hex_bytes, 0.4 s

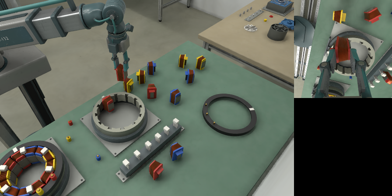R -111 563 712, 0 100 1, 93 0 -38, 29. Base. Camera 767, -1 73 69, 100 1 0

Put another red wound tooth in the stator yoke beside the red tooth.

3E86A98997FE814729FDF800800800
